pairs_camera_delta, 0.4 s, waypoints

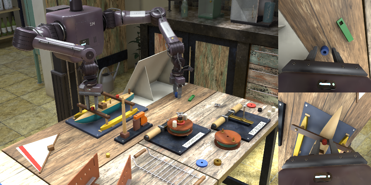R -235 73 1723, 3 91 42, -98 -6 19, 31. L 225 10 2020, 3 91 42, 32 39 -86, 50. Base. Camera 1677, -3 -91 -42

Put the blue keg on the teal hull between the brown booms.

R: position x=+0 y=+0 z=+0 | L: position x=-1 y=+1 z=+1 rotation rx=-0.1 ry=+0.0 rz=+0.0 grip=-40
